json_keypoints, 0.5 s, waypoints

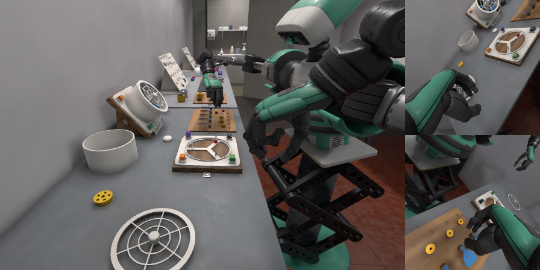R 365 -248 957, -1 2 -100, -24 97 2, 19, tips 15 30 125, 24 63 126, 6 64 125, -10 40 66, -21 39 60. L 365 357 1048, 0 -1 -100, -82 58 0, 24, tips 15 -27 124, 24 -67 125, 6 -66 125, -10 -41 66, -21 -39 60. Camera 523 656 1237, -9 -90 -43, -99 11 -1
{"right": {"points": [365.6, -250.4, 1077.1, 369.4, -267.1, 956.8, 360.2, -229.5, 957.5], "thumb": [14.6, 29.9, 124.7], "index": [23.8, 63.4, 125.9], "middle": [6.1, 63.7, 125.2], "ring": [-9.6, 40.3, 65.9], "little": [-21.4, 39.0, 59.6]}, "left": {"points": [365.8, 358.1, 1168.3, 347.4, 369.8, 1048.3, 383.3, 344.2, 1048.3], "thumb": [14.8, -27.4, 124.3], "index": [24.2, -66.7, 125.4], "middle": [6.2, -66.3, 125.3], "ring": [-9.9, -40.7, 65.5], "little": [-21.3, -39.1, 60.0]}}

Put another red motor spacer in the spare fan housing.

{"right": {"points": [345.2, -368.8, 1063.5, 348.5, -386.9, 943.3, 339.3, -348.2, 943.8], "thumb": [14.7, 29.3, 124.7], "index": [23.8, 64.2, 125.9], "middle": [6.0, 63.8, 125.6], "ring": [-9.7, 41.1, 65.3], "little": [-21.3, 39.0, 59.7]}, "left": {"points": [366.3, 358.2, 1168.0, 347.7, 370.1, 1048.0, 383.9, 344.4, 1048.1], "thumb": [14.9, -26.8, 124.3], "middle": [6.1, -66.7, 125.3], "little": [-21.3, -39.4, 59.7]}}
